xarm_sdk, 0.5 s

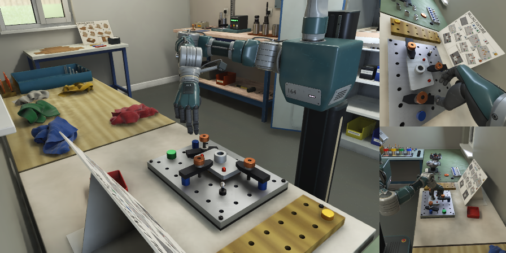R 469 -117 111, -3 1 -100, 70 71 -2, 35, tips 15 22 124, 23 72 126, 7 72 125, -10 41 65, -22 40 58. Base. Camera 965 540 484, -54 -74 -41, -80 60 -4
arm.set_servo_cartesian([469.5, -116.5, 111.3, -179.1, -1.3, 135.6])
arm.set_gripper_position(308)
arm.move_thumb(14.7, 21.9, 124.2)
arm.move_index(23.3, 71.8, 125.5)
arm.move_middle(6.6, 71.5, 125.5)
arm.move_ring(-10.0, 40.6, 65.2)
arm.move_little(-22.0, 39.9, 58.1)
base.move(0.0, 0.0, 0.0)

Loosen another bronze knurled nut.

arm.set_servo_cartesian([492.4, -79.2, 114.1, -178.9, -0.4, 84.7])
arm.set_gripper_position(306)
arm.move_thumb(14.7, 21.3, 124.2)
arm.move_index(23.2, 72.2, 125.5)
arm.move_middle(6.7, 71.9, 125.5)
arm.move_ring(-10.0, 40.3, 65.8)
arm.move_little(-20.8, 38.8, 59.4)
